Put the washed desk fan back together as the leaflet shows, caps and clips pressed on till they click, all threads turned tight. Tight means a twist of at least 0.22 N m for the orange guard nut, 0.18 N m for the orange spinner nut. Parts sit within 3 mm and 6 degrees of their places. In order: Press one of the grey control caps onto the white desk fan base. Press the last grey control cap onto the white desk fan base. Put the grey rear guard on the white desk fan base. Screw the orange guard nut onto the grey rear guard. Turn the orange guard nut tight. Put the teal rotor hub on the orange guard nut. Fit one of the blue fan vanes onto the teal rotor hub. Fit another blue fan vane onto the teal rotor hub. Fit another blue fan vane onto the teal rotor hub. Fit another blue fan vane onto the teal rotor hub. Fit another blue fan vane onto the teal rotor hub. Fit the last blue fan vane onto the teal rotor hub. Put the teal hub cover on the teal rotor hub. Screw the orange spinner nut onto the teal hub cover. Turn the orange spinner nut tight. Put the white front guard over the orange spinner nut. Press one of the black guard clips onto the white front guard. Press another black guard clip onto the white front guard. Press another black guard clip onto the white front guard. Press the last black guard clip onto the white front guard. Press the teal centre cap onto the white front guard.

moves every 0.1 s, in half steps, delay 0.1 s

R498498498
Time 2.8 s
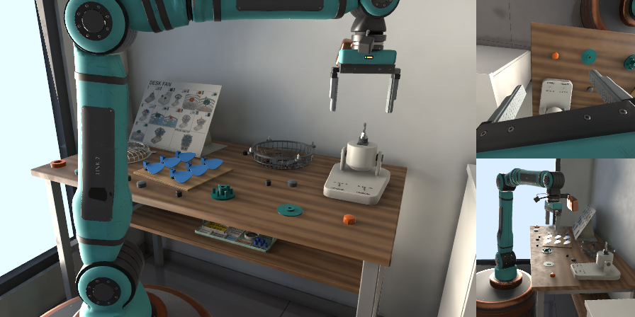C519 R572538451500600500401500514110

B497497500
B489490500
B478481500
B467472500
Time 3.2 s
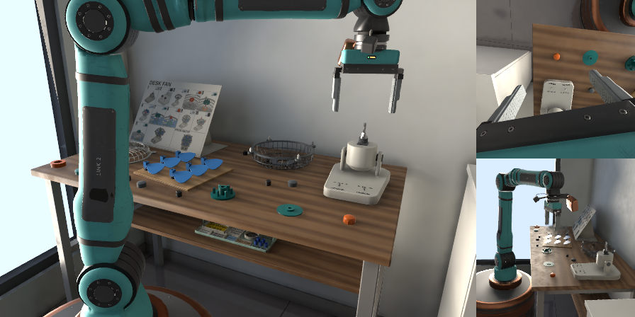C519 R576538446500600500401500514110

B460465500
B455460500
B453459500
B454460500
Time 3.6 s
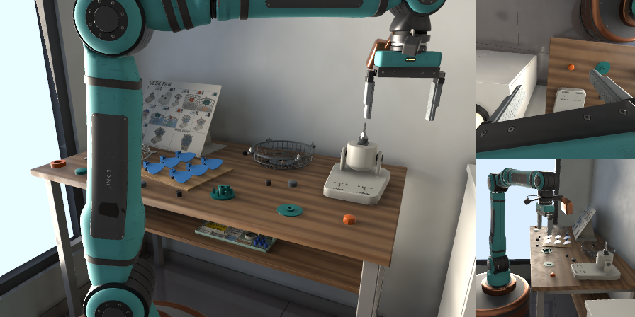C519 R589538426500600500401500514110

B459464499
R496496501 B466470499
B476479500
B487488500
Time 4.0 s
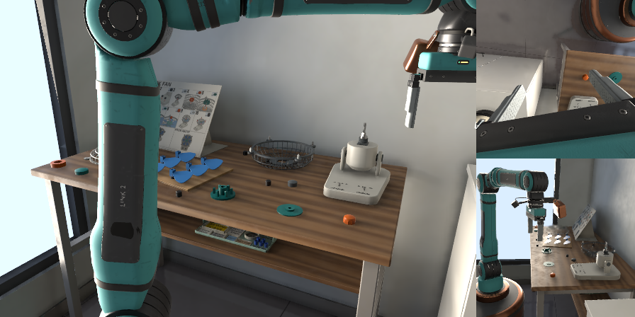C519 R600538409500600500401500514110

hold
hold
hold
hold
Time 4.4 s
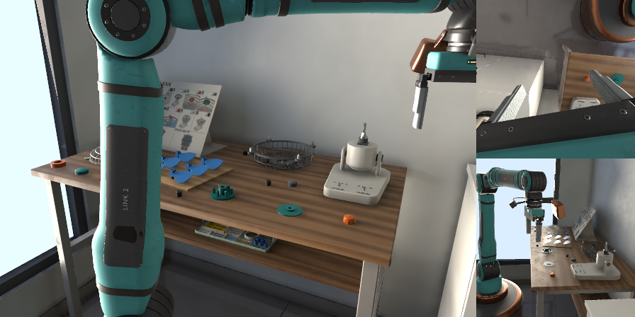C519 R600538408500600500401500514110

hold
hold
hold
R490480513500488500460
R480468532500476500460
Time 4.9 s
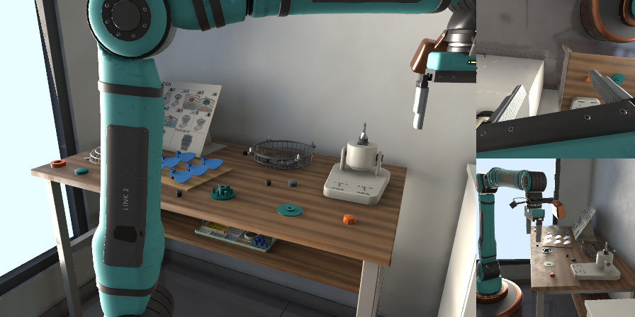C519 R600537408500600500401500513102

R461468569500460500460
R442486605500448500463
R428508632500442500500
R423526643502442500500
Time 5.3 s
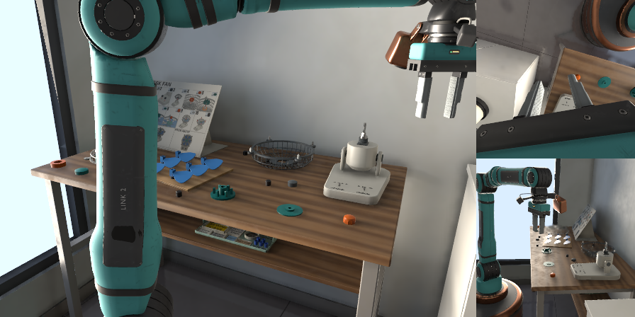C519 R593534422500600499401500488043

R420536647502444500500
R420542647502446500500
R420546649502446500500
R420546649502446500500
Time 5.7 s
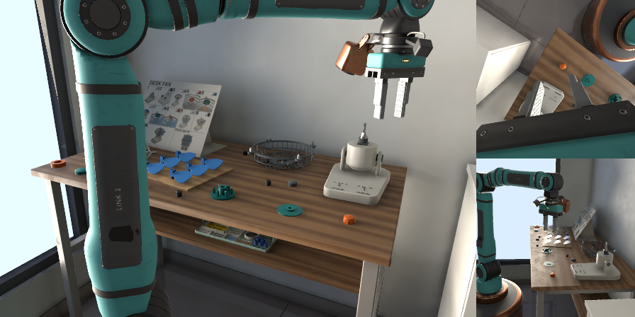C519 R581541446500600499409500459043

R420546649502446500500
R420546649502446502500
R418546649502446502500
R420546649502446502500
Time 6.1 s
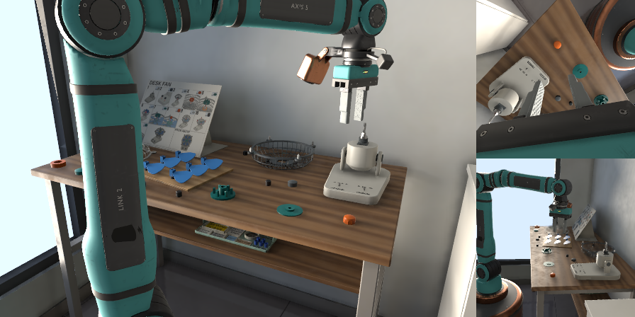C519 R569548469500600499425500434043

R420548649502446500500
R420550649502446500500
R422558647502444500500
R425570641502442502500
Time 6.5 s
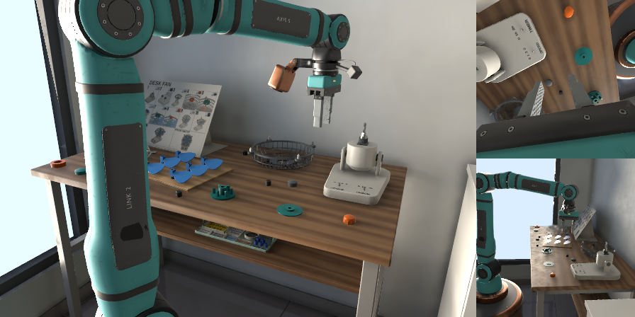C519 R557556493500600499447500415043

R433592624502440502500
R442616603502438502500
R461638569502440500500
R475648537502444500500
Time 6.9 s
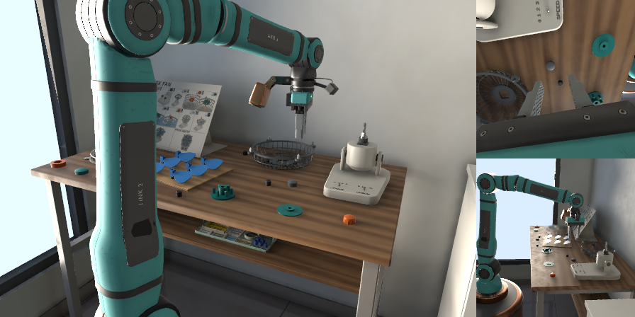C519 R547576511500600499482499402043

R490634515502456500500
R494604503502468500500
R496564499
R498532498
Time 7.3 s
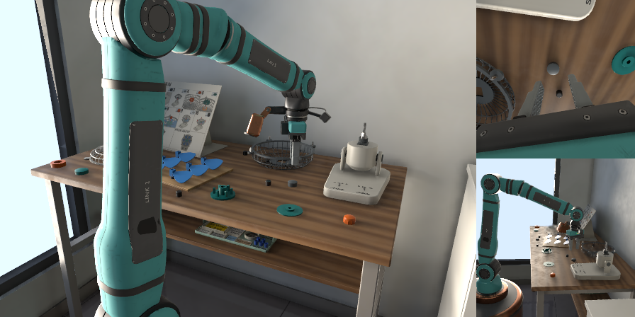C519 R547592512500600500498500400043

R498510498
hold
R498498500500500500500
hold
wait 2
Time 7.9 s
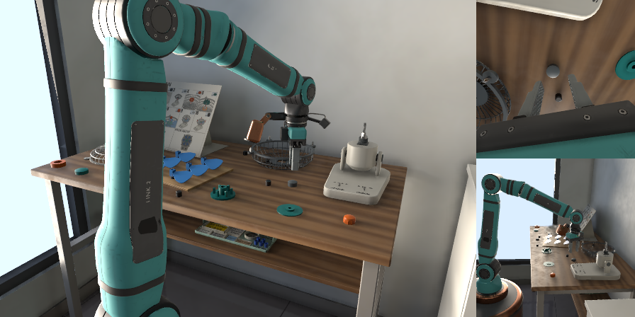C519 R547593512500600500499500400043

R498496498
R496494497
hold
hold
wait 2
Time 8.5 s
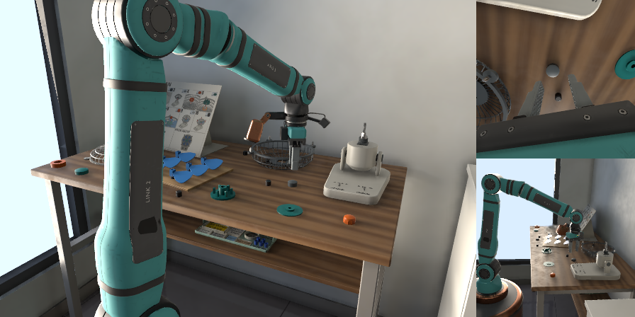C519 R546593512500600500499500400043

R500518502
R499538506
R501560508
R499570506
R499566504
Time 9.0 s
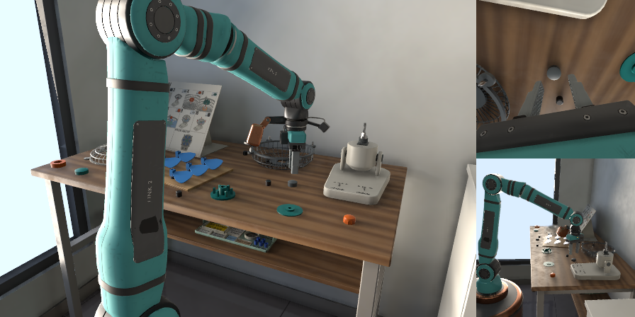C519 R547599513500600500499500400043

R498554500
R498534500
hold
hold
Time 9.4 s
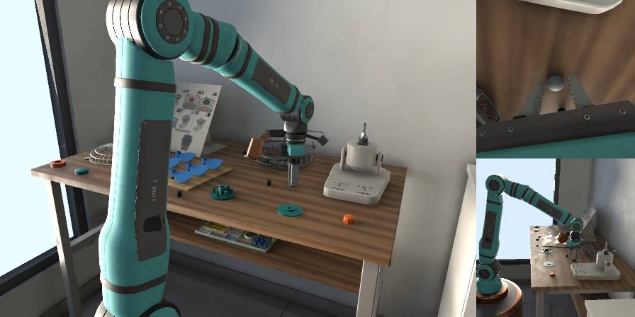C519 R547608514500600500499500400043

hold
R498498498
hold
R498498498500502500460
R498496498500502500460
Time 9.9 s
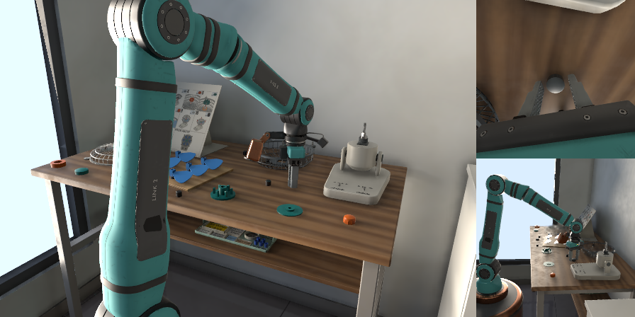C519 R547608514500600500499500400035

R498496498500500500465
hold
R498494500
R498480500
R503458496500498500500
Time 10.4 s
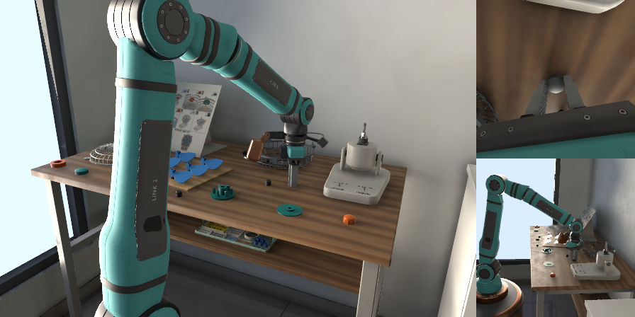C519 R547608514500600500499500400029

R516428488500496500500
R535404478500492500500
R560396461500490500500
R581400450500488500500
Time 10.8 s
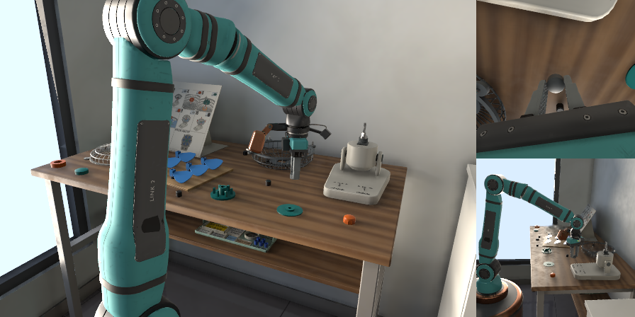C519 R550597512499600500502500400029

R599412438500490498500
R610426432498490498500
R614440428498488498500
R610456432498488498500
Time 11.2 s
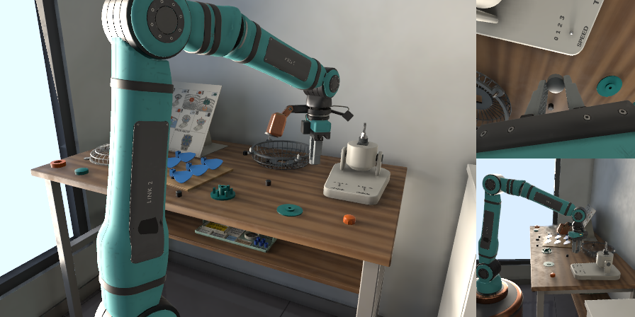C519 R565584503499600500508500400029

R579488450
R546516470500494498500
R516526486
hold
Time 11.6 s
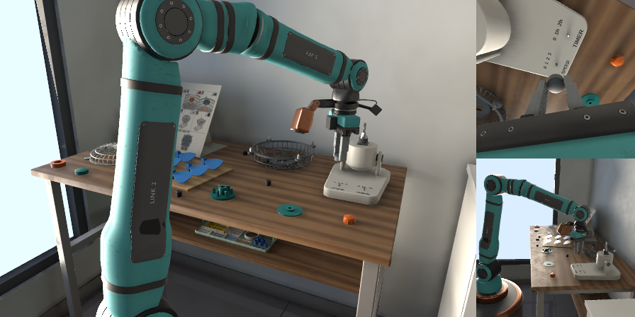C519 R578582495500600500513500401029

R498506498
hold
hold
R498518500
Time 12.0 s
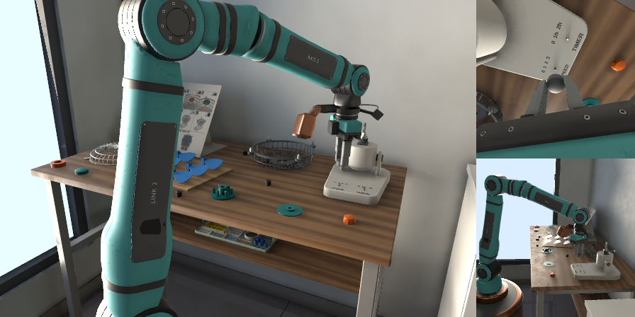C519 R578584495500600500513500401029

R500540500
R500562502
R500572500
R498564500
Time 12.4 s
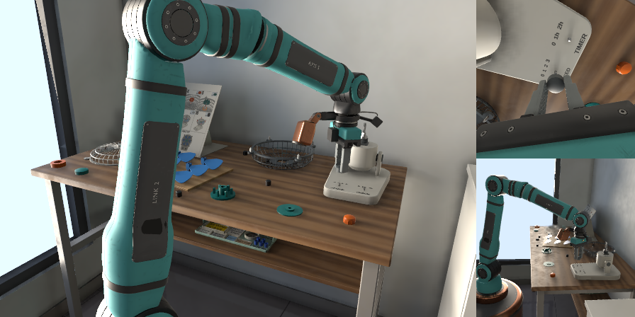C519 R578592495500600500513500401029

R496552497
R496540497
R498532498
R498528500
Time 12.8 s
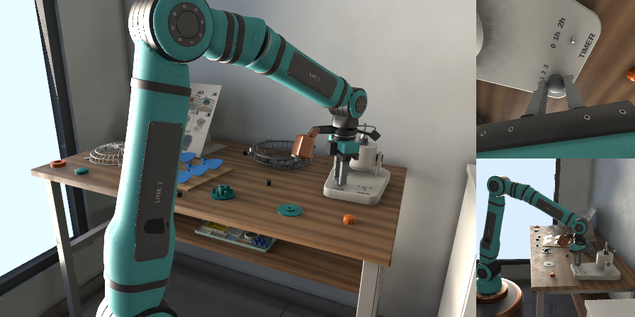C519 R578600495500600500513500401029

R498526500
R498522500
hold
R498510500
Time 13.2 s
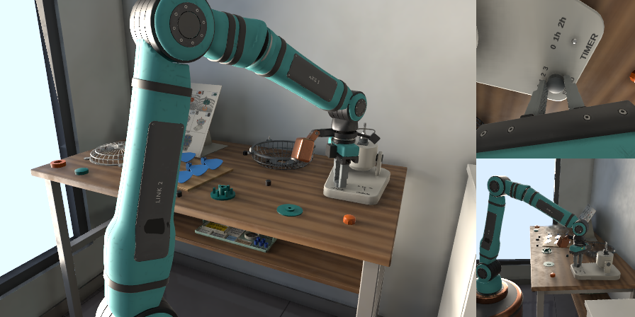C519 R578601495500600500513500401029

R498500500
R498496500
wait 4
R498494500
hold
hold
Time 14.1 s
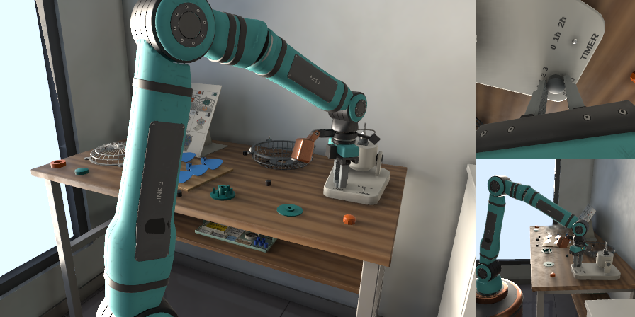C519 R578601495500600500513500401029

R498494500500502500515
hold
hold
hold
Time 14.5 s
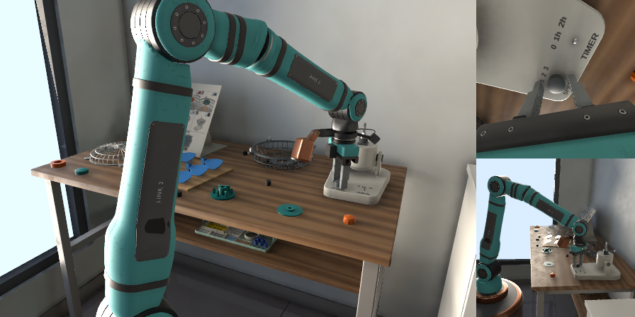C519 R578601495500600500513500401044

R498484498
R498460498
R478438499500498500500
R439426504
R394432510500496500500
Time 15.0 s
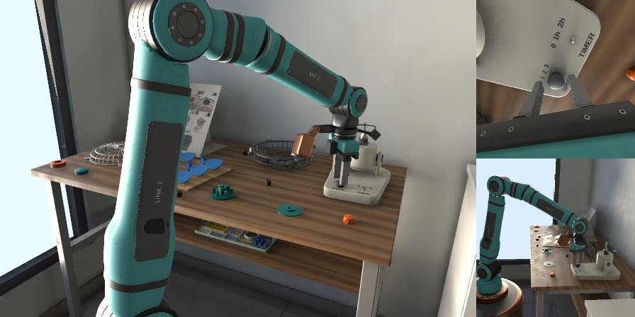C519 R577595495500600500513500401044

R357450514500496500500
R334472517500494500500
R327488516
R322496517500496500500
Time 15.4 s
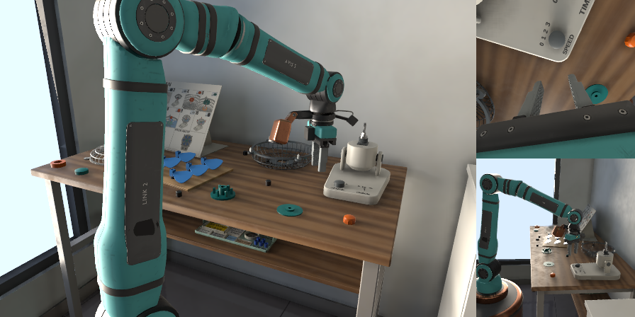C519 R556588498500600500515500401044

R320500517500496502500
R318502517500496502500
R318502517502496502500
R318502517502496502500
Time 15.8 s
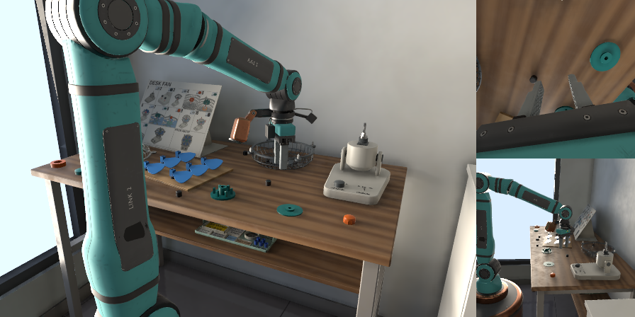C519 R528588501501600499517499402044

R320502517502496502500
R320504517500494502500
R320504517
R320502517500494502500
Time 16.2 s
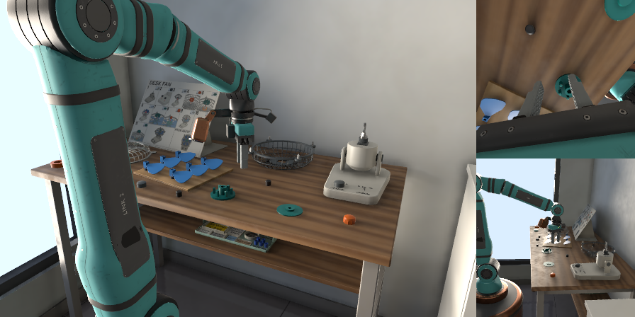C519 R500589504501600499520499402044

R318502517
R320502517502496502500
R320502519502496502500
R320504519502496502500
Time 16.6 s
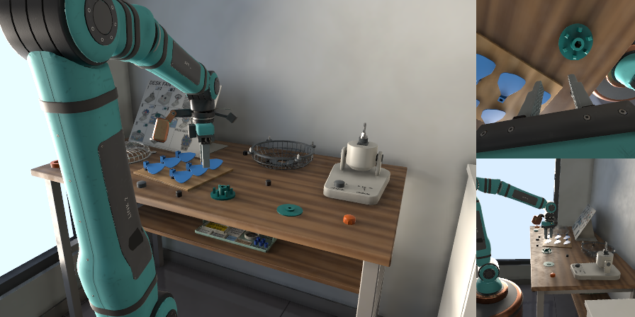C519 R472589507501600499522499402044

R318506519502494502500
R320508517
R322514517499494504500
R351526513
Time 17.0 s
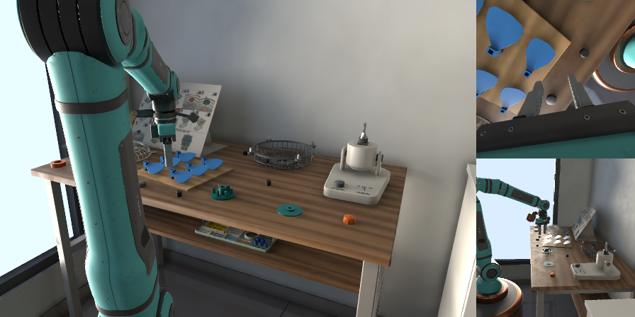C519 R444590510501600500524500403044

R396544509
R443546503
R476534501
hold
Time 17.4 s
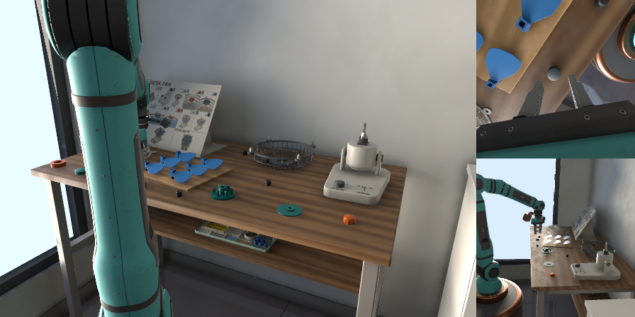C519 R428596511500600499526499403044

hold
hold
hold
hold
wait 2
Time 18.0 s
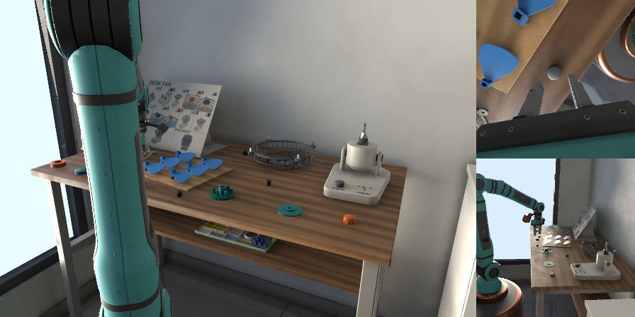C519 R427598511500600499526500403044

R502500498
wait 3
R502520500500498500500
R504542503
R504556503
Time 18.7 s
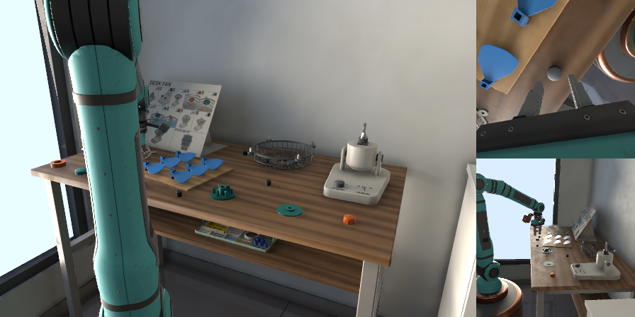C519 R427599512500600500526500403044

R502556500500498500500
R500538498
hold
hold
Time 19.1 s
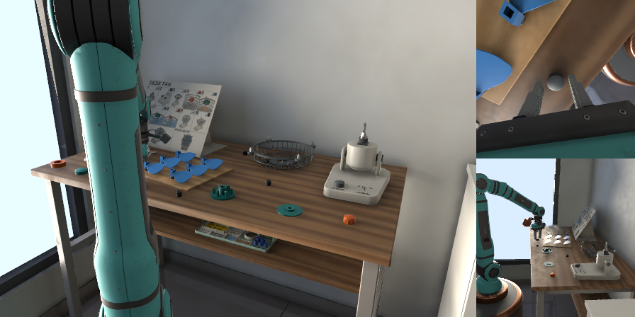C519 R428607512500600499527499404044

hold
hold
R500498498502500500460
R500498498502500500460
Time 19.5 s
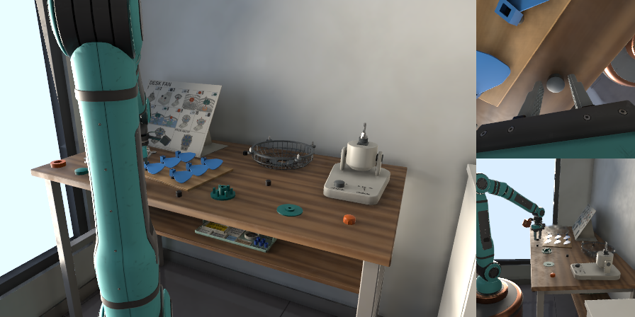C519 R428608512500600499527500404038

R500498498500500500462
hold
R502494498
R504474499
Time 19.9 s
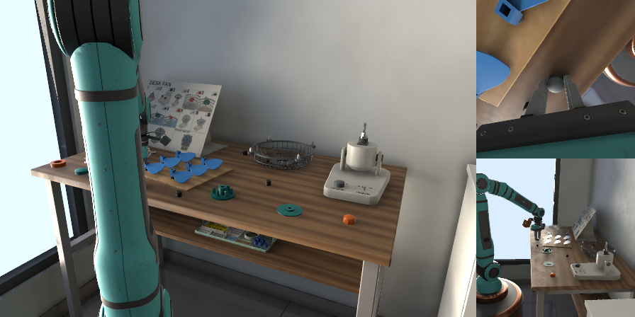C519 R428608512500600499527500404029

R512450498
R545424492500502500500
R584412487500504500500
R626420478
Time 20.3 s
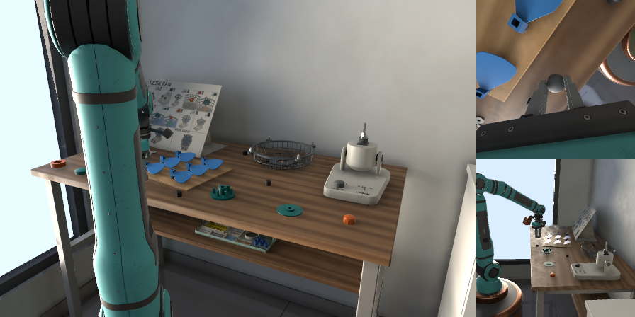C519 R433599511499600499526500404029

R652438476500506498500
R669456472
R675470472
R679476471500504498500
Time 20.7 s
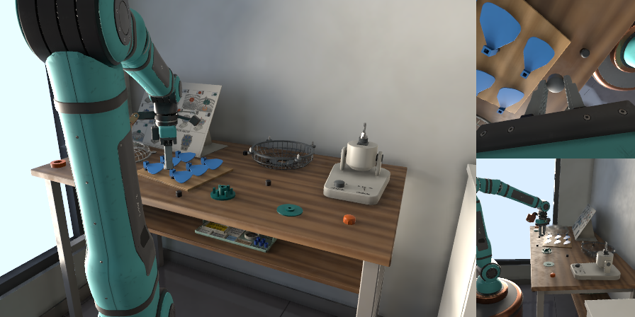C519 R457590508499600500524500403029

R679480471
R679482471500506498500
R680482469499506496500
R679482471
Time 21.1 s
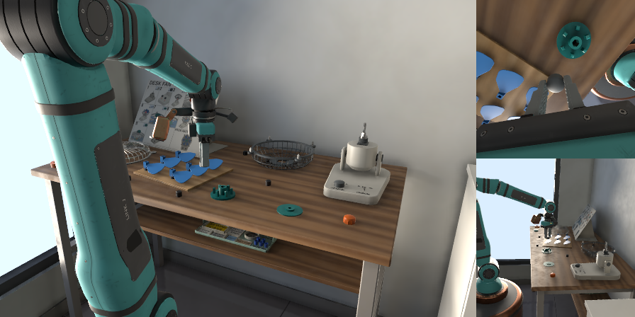C519 R485587503498600500522501402029

R681480471499504496500
R681482471498504498500
R681482471
R681482471498504498500
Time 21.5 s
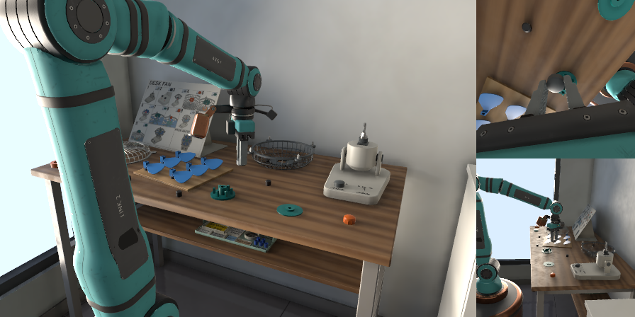C519 R513585499498600500520500402029

R679480471498504498500
R680482469498506498500
R680482469
R681482471
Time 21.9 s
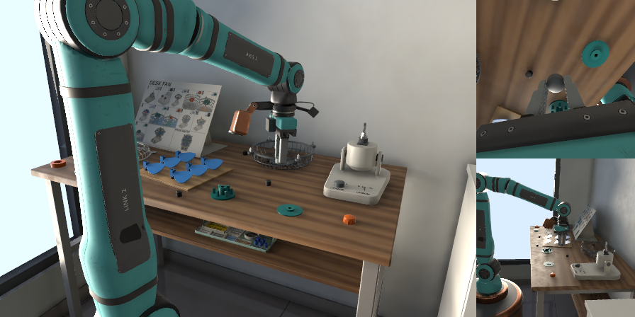C519 R545581494498600499517500401029

R681482471500504498500
R679482471
R679484471500506498500
R677488471
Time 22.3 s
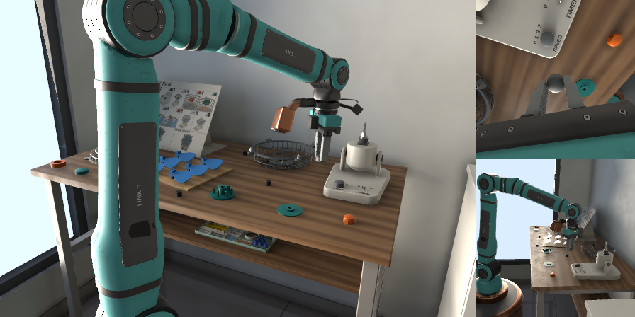C519 R569579491498600500516500401029

R669498474498506498500
R628520478
R582538487
R537536493
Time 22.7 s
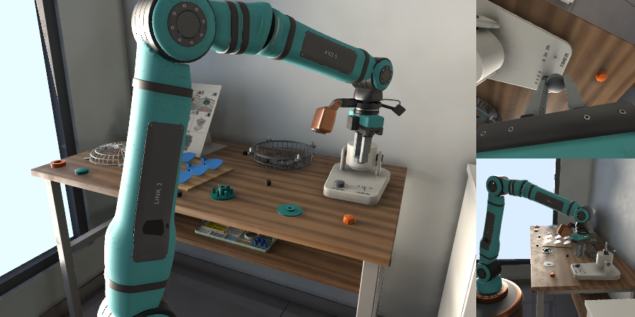C519 R592581487498600499513499401029

hold
hold
hold
R500500500
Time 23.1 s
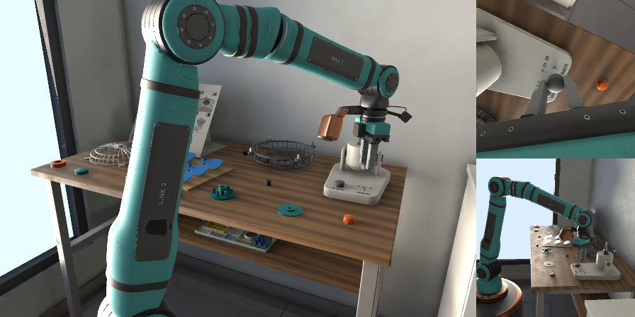C519 R593584487499600499513499401029

hold
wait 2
R496496497
hold
hold
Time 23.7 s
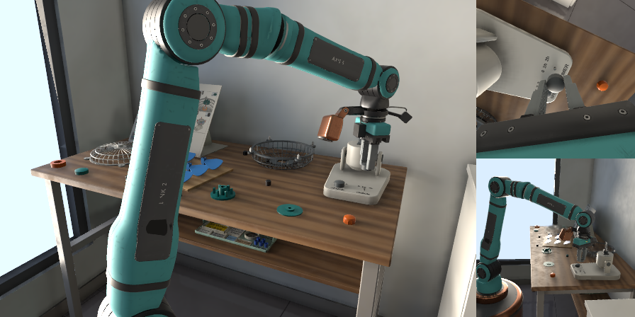C519 R594584487499600499513499401029

R498518500
R498540500502500498500
R498562500
R498568500
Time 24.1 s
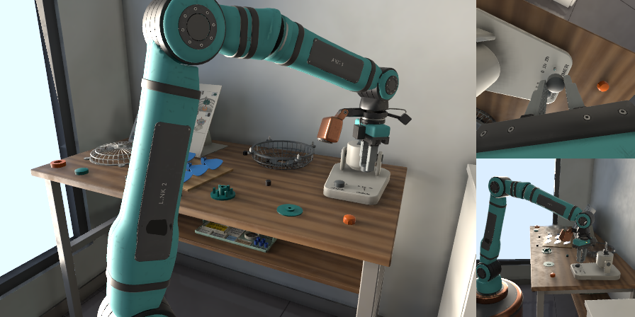C519 R594588487499600499513499401029

R498562500
R498550500
R498538498
R498532498
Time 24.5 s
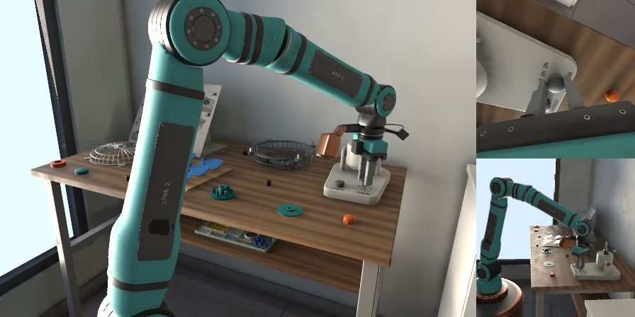C519 R593598487500600500513500401029

R498530498
R496530497
R496522497
R496520497
